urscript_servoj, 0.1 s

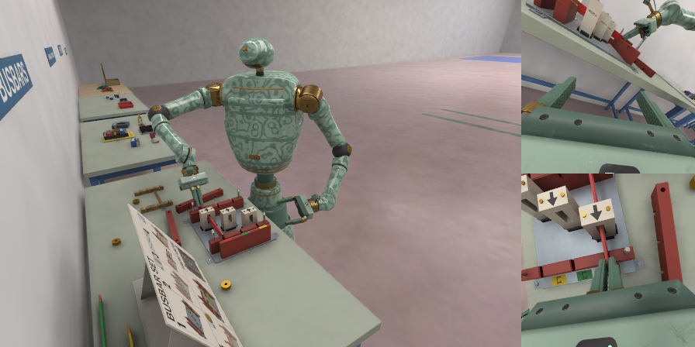R joints 84 37 -108 97 -125 43 10, 519 -95 920, 33 41 -85, 78 -62 0, 5. L joints -18 31 -11 87 -55 59 -124, 327 206 826, 58 -81 -7, -76 -57 33, 110. Torso joints 390. Base. Camera 1362 511 1532, -84 -33 -43, -36 93 -2
servoj([1.4726, 0.6412, -1.8854, 1.7002, -2.1792, 0.7428, 0.1662]) # right
rq_move(244) # right
servoj([-0.3108, 0.5449, -0.1947, 1.5155, -0.9682, 1.0258, -2.1656]) # left
rq_move(0) # left
set_torso([0.390])
set_base([0.000, 0.000, 0.0000])

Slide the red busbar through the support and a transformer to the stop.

servoj([1.4723, 0.6163, -1.8803, 1.6752, -2.1692, 0.7473, 0.1612]) # right
rq_move(255) # right
servoj([-0.3101, 0.5450, -0.1947, 1.5144, -0.9680, 1.0268, -2.1659]) # left
set_base([0.000, 0.000, 0.0002])
